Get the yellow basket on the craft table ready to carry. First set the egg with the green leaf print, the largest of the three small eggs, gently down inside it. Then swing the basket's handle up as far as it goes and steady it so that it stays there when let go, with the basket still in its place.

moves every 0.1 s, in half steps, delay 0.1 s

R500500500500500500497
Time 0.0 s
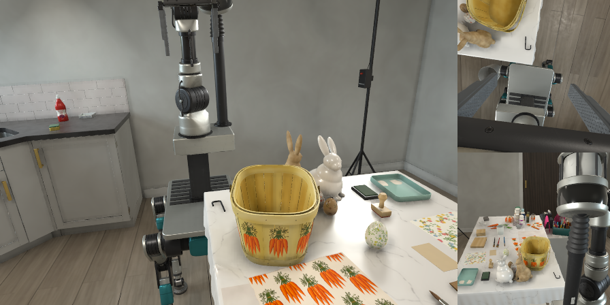C520 R474501471500600500401500486128e461457553

R512504497
R531512491498500499494
R562522484495498497500
R591532475493496496494
R614540468490496495500
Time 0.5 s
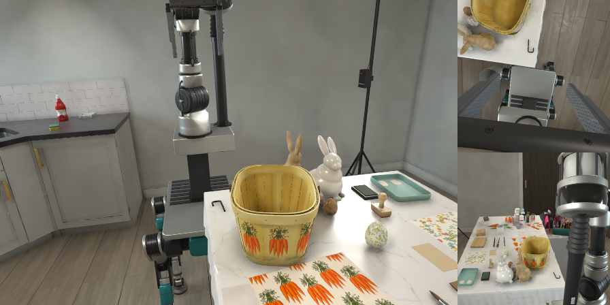C520 R480503469501600498401501486113e462458553

R627546464488496495493
R631548463488496493500
R633548463488496493494
R632550461488496493500
R632554461488496493493
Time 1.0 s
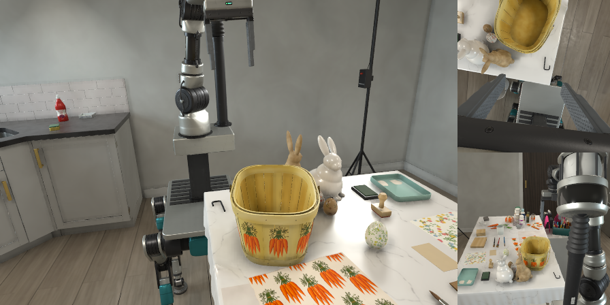C520 R505513462504599491402503483100e470459549

R627560458486494494500
R624564455486494494493
R619570452488494493500
R616574449487496491500e566528470
R611580446487496491500
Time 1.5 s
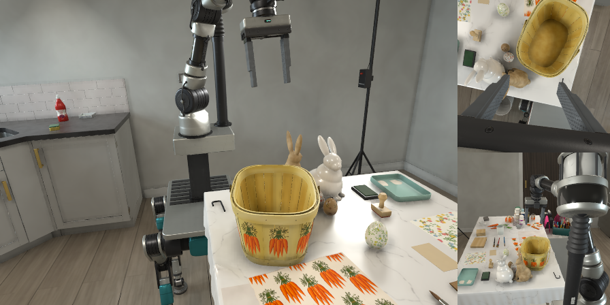C520 R531525453508598483402504479086e482463543

R606584444485496492500
R599590441486496494500
R593594439486494494497
R588598437485494492497
R581602436485494492500
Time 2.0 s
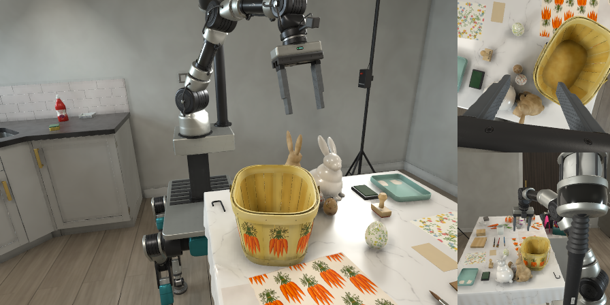C520 R552543441513596474403507475083e496470535

R574606434485496492500
R569608431488496493500
R565612431488496493500
R559614430488496493500
R554616430486496494500
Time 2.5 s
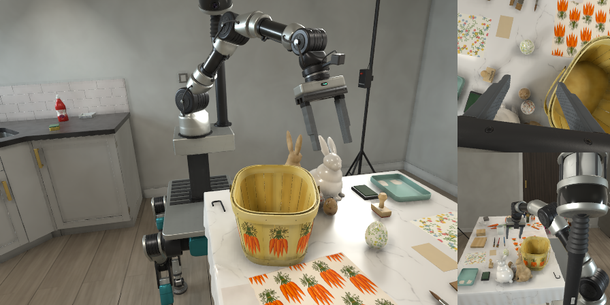C520 R568566428518593467405509471083e507482525

R554614430486496494500
R552614430486496494500
R551612433488494493500
R543598441488496493500
R533578451490496495500
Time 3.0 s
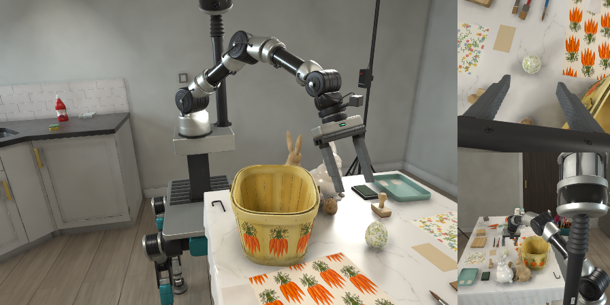C520 R579589414523589460406510468083e516498514

R524550468
hold
R503510491
hold
hold
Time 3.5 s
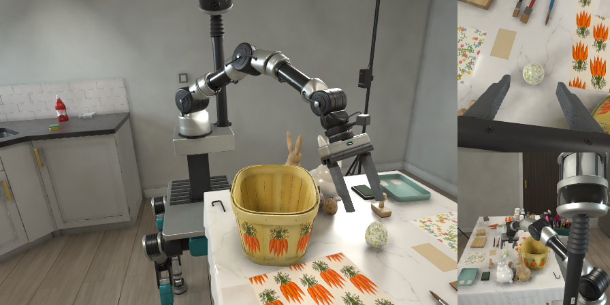C520 R583597409525587457406510466083e519508509

R500500500
R502502499
R506516492
R512534484500500500497
R518560470
R525578464500500500497
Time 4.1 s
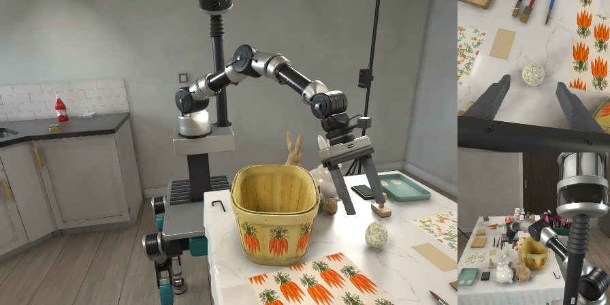C520 R583600408525587457406510466082e519511508

R526582461500500500497
R523576464499500498497
R518560470499500498497
R513544480499500498497
R509526487498500501497
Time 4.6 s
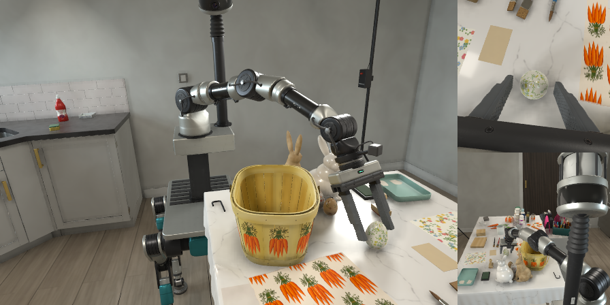C520 R588615401525587457406510466074e520531500

R505512494498500501497
hold
R499502498499500498497
R500500500
R500500500500500500497
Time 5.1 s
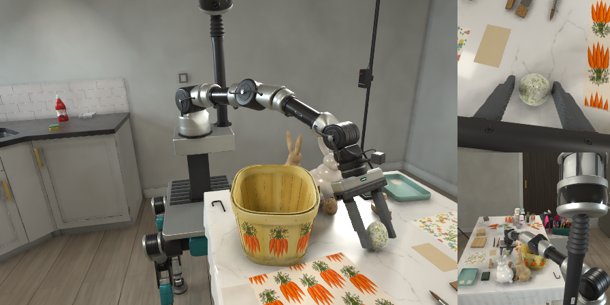C520 R589618399525587457406510466067e520537499

hold
R500500500500500500497
hold
R500500500500500500497
hold
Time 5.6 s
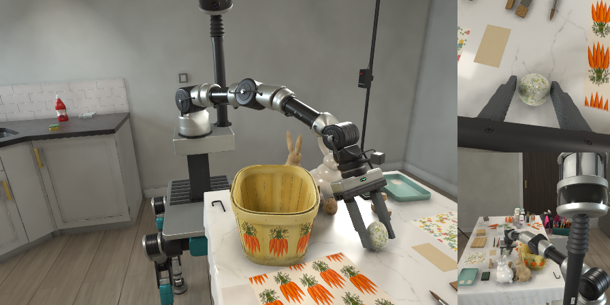C520 R589618399525587457406510466061e520536499

R500500500500500500497
hold
R500500500500500500497
hold
R500500500500500500497
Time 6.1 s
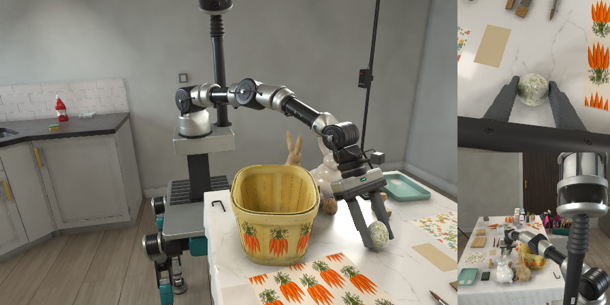C520 R589618399525587457406510466052e520536499

hold
R500500500500500500497
hold
R500500500500500500497
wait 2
R499482502
R497460503
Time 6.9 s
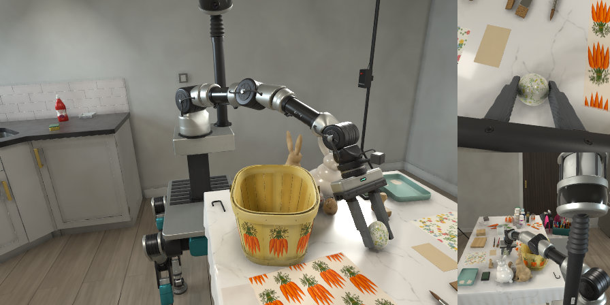C520 R589618399525587457406510466050e520536499

R494426508
R489402512500504500500
R481386514502510501500
R470378513502518501500e501420533
R455378511504524501500
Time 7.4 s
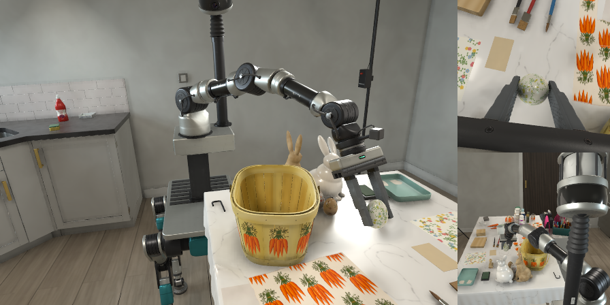C520 R587601401524587456405511469050e520524502

R441382511504526501500
R421394507504528501500
R406408505505528503500
R392426501505528503500
R380442498503528503500
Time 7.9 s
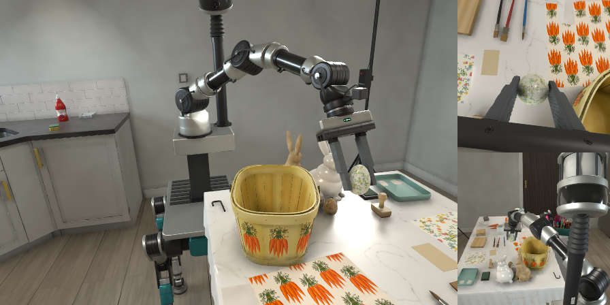C520 R572579402515588455401511488050e517507509

R371460494502526501500
R367474494502524501500
R364486490504522501500
R364496490505522503500
R369502489504520501500
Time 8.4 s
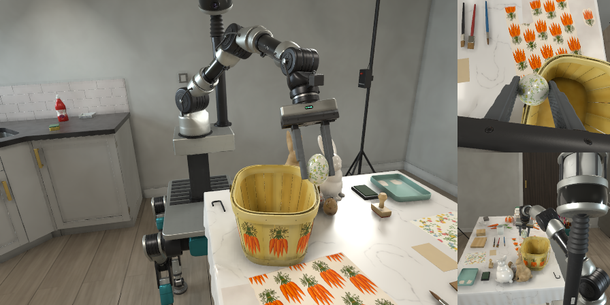C520 R546572401507589455401510505050e510493513

R378504490502520501500
R400504492502516501500
R424502495501512502500e486488502
R455502497e496496501
R477502499501504502500
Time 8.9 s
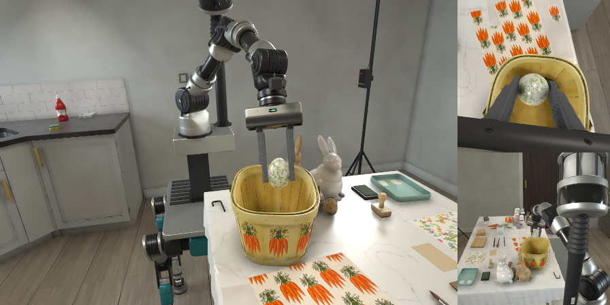C520 R524573399501590456402510517050e503487513

R494500500
hold
hold
R500518500
R500540500
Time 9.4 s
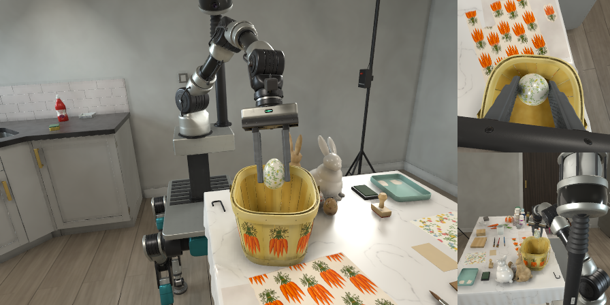C520 R523573399500590456402509518050e503487514

R502572499
R501598498
R502618499
R500626500
R498626501
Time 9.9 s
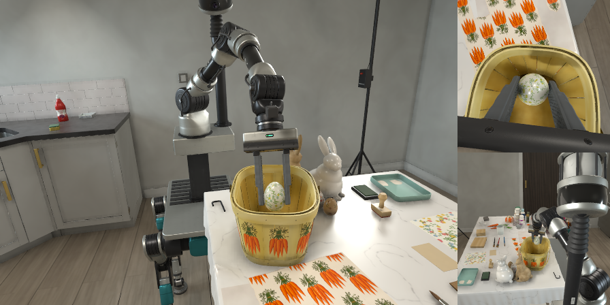C520 R523590399500590456402509518050e505492510

R500618500
R498600501
R501578502
R501556502
R500542500
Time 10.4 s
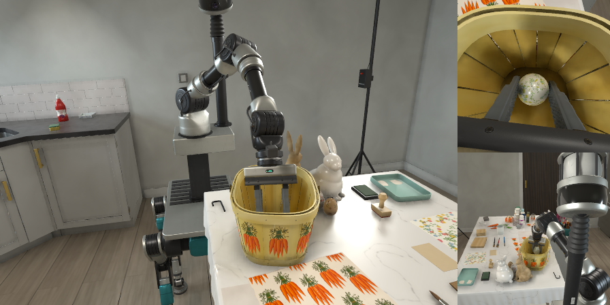C520 R523611399500590456402509518050e508501504

R500530500
R500520500
R500510500
hold
hold
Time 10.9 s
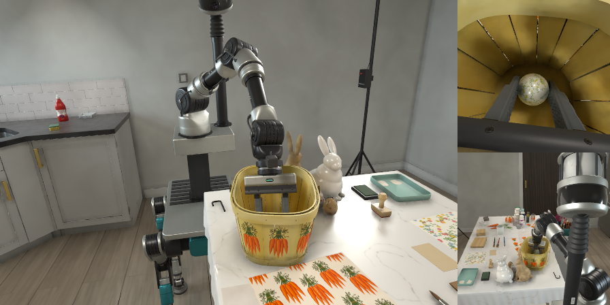C520 R523616399500590456402509518050e509504503

hold
R500500500500500500523
hold
hold
hold
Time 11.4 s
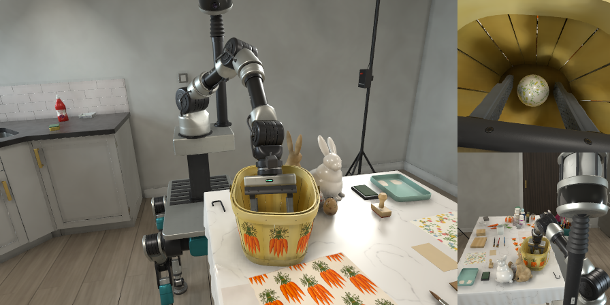C520 R523617399500590456402509518073e509504503

hold
hold
R500482500
R500460500
R500428500
R500404500
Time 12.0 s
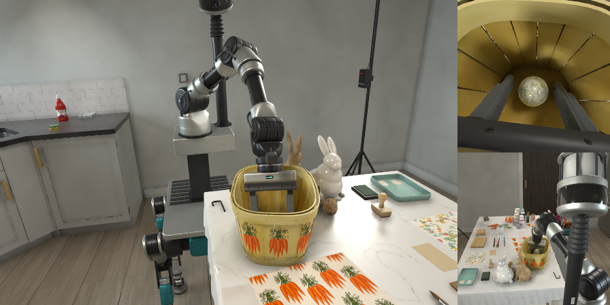C520 R523613399500590456402509518073e509503503

R500386500
R500374500501498498489
R501368504501490489500
R497368509500482479476
R484378524498476473500e401408531
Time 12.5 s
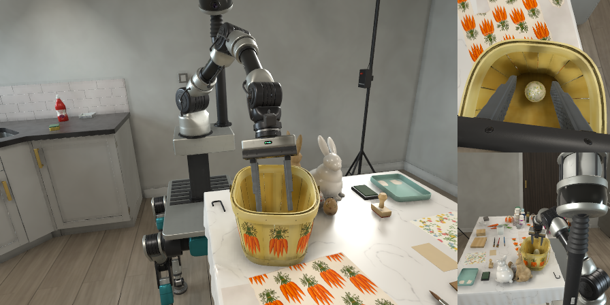C520 R523589399504590456402512515051e504492509

R468392541499472469488e384406537
R449420561499470467500e371412542
R431444577499470467490
R419470586499472469500
R415486594500474471491
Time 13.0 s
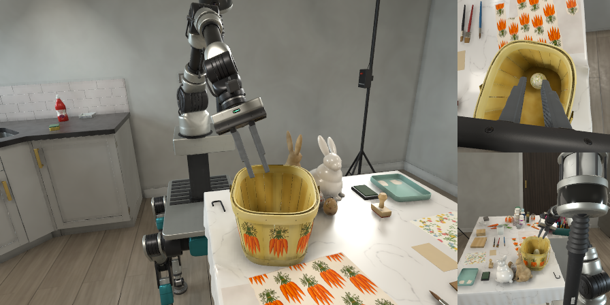C520 R514571410532585459406533496027e480474516

R413498594500476473500
R414506596500476473490
R416518596500474471500
R421532594499472469494
R433552584498470465500
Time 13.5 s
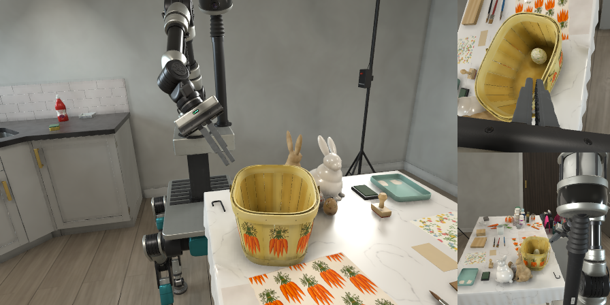C520 R496571429554577466416550480000e459466525

R447572576500468465500
R468594560500470465500
R484608544499470467500
R501614531497474470500e439598387
R508612521498476473500
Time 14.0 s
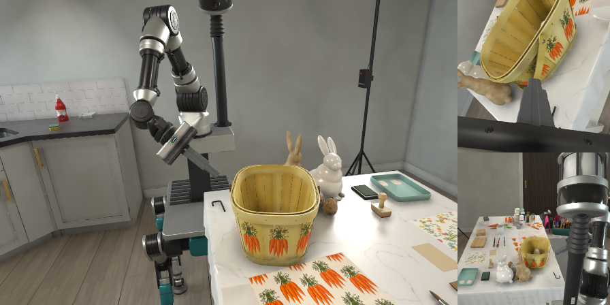C520 R488588443577561479437568463000e445474513

R513596515500482479500
R509574510500486485500
R506544507
hold
hold
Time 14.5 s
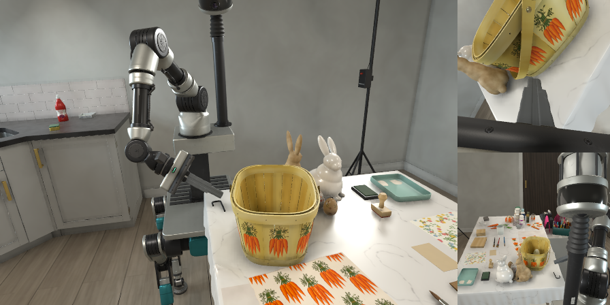C520 R490605445586550488450575456000e437492496

hold
hold
R515506500
R529514498
R547524497
R557530494500502500500
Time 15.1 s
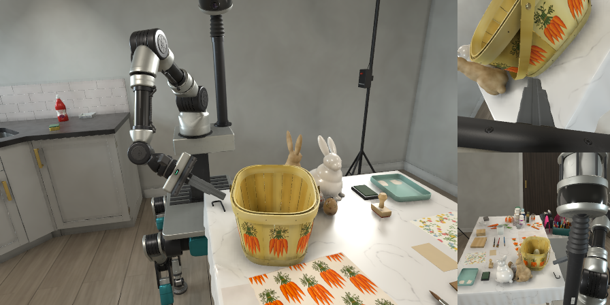C520 R493606445586550488450575456000e437493495

R557532494
R551528495
R543522496
R537518499
R527502507
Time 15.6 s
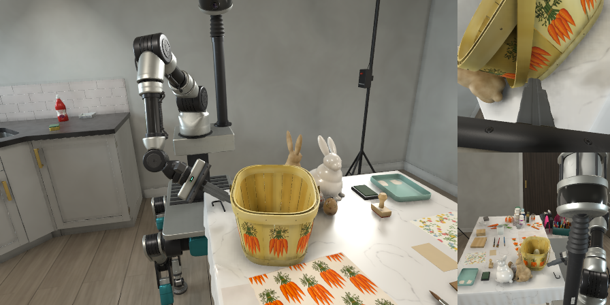C520 R503612444586550488450575457000e440497491

R518484518
R509466524
R507452531
R506438534
R504424534
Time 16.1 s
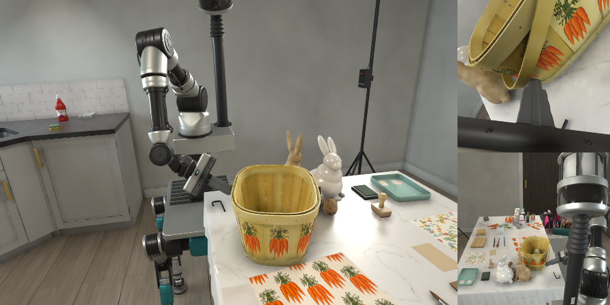C520 R506607448585550487449575457000e442493494

R504414526
R503408516
R501406504
R500404492
R498406480
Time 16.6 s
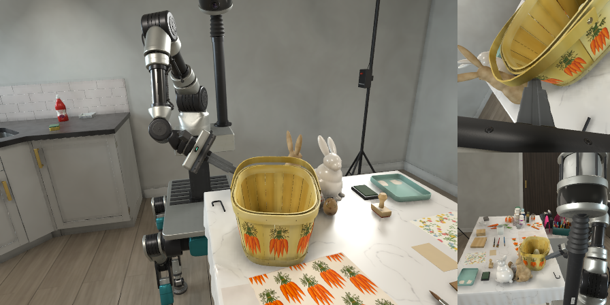C520 R507589452585551487449575457000e444479506

R497408468
R493414456
R492422446
R491432436
R490442430
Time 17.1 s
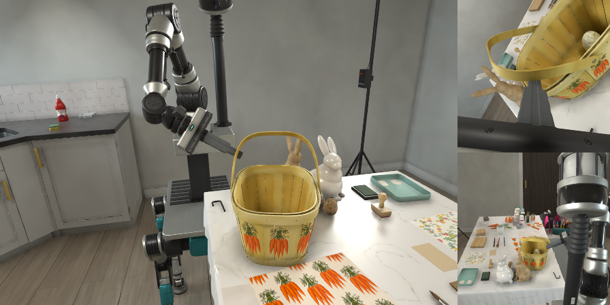C520 R506571444585551488449575457000e447473514

R491456434
R493468442
R494480452
R495486456
R495492462
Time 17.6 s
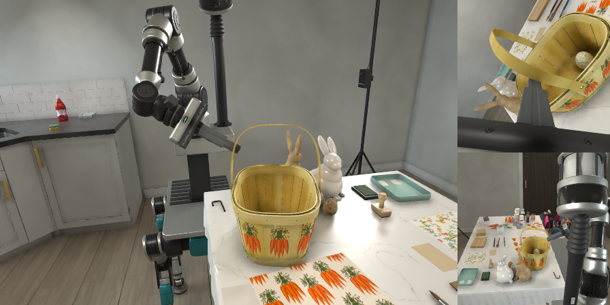C520 R504563432585550488450575457000e447475511

R496496466
R496498478
hold
R499500496
hold
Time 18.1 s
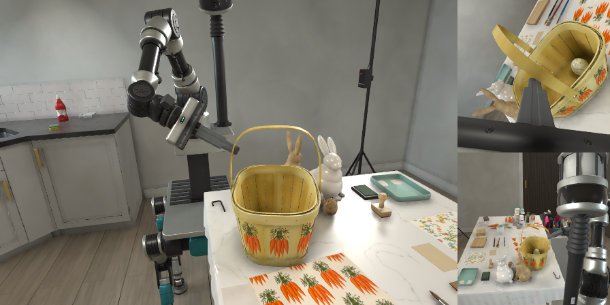C520 R503562427586550488450575457000e447477508

hold
hold
hold
R497496518
R490490538500500500529
R474474562
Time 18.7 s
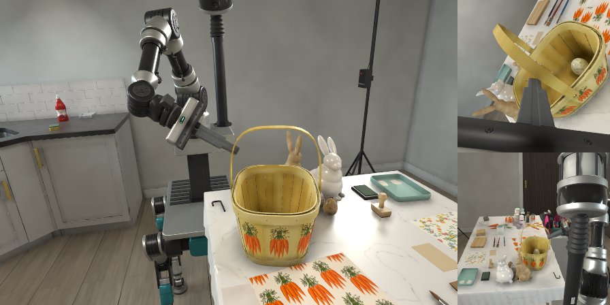C520 R503562428586550487450575457000e447477508

R459460579500500500540
R447450589500500500540
R446446591500498500540
R454454578500498500540
R466466562502498499540
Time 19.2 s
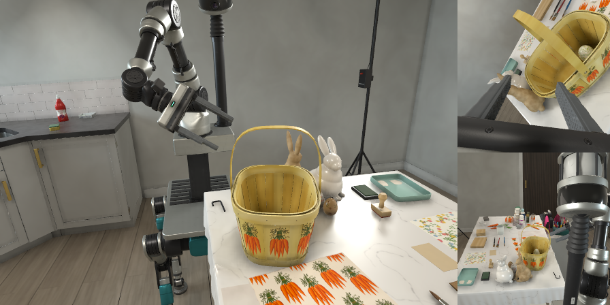C520 R494554444585550487449575457090e446468522

R480480539502498499528
hold
hold
R498500501
hold
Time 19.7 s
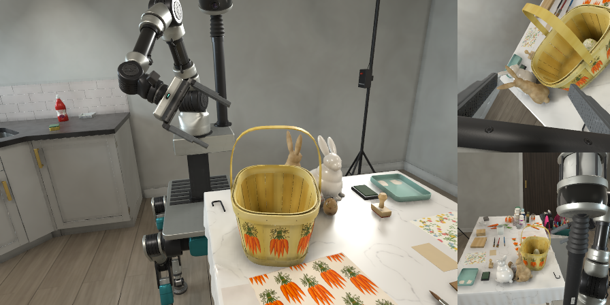C520 R491550450586550488450575457128e447465529

hold
hold
hold
hold
hold
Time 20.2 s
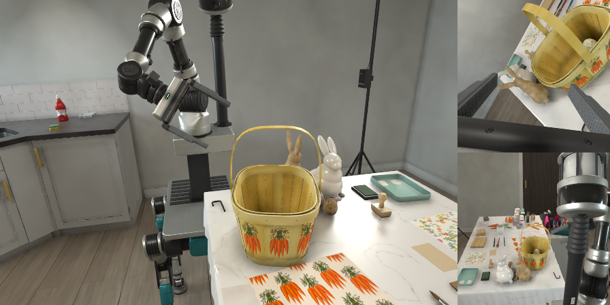C520 R491550450586550488450575457128e447465529

hold
hold
hold
hold
hold
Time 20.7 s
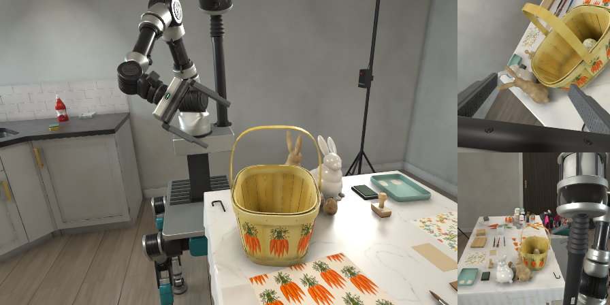C520 R491550450586550488450575457128e447465529

done
